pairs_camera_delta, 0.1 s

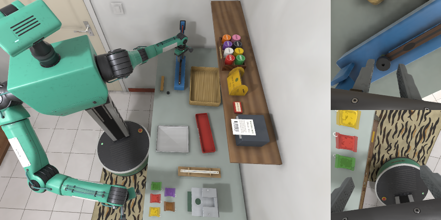R -197 467 932, 4 47 88, -94 32 -14, 110. L 131 -438 1496, 4 48 88, -72 62 -31, 38. Base. Camera 1229, -4 -47 -88

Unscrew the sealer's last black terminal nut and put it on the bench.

R: position x=+0 y=+0 z=+0 | L: position x=+0 y=+0 z=+0 rotation rx=+0.1 ry=+0.0 rz=-0.3 | base forward=+0 left=+0 turn_left=+0.0
